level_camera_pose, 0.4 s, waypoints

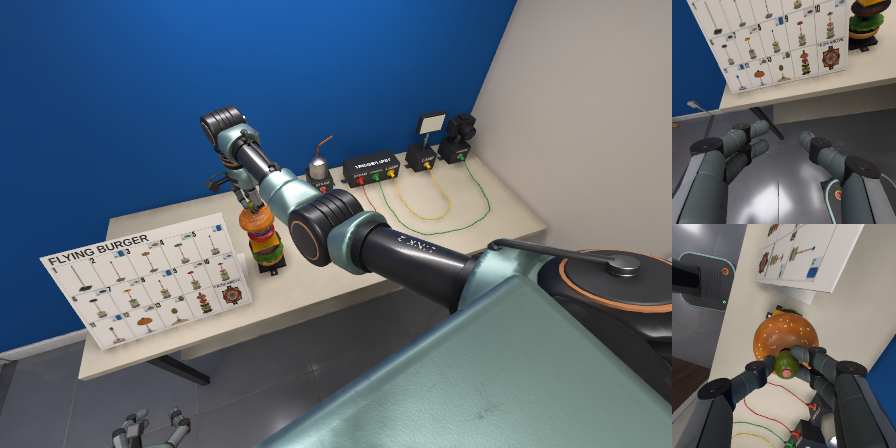R -222 559 498, 0 100 0, -69 0 72, 14, tips 0 -15 145, 12 15 146, -12 17 146. L -341 653 37, -36 69 63, 93 27 24, 32, tips 0 25 146, 12 -24 147, -12 -24 147. Base. Head -30 52. Camera 1700, 0 79 62, 100 0 0
R444640375500600500431500572014t500500500i500500500m500500500 L415663259464569563593527524032t500500500i500500500m500500500 B500500500 E500500

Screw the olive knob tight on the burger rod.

R444640375500600499506501600000t500520490i500485493m500483493
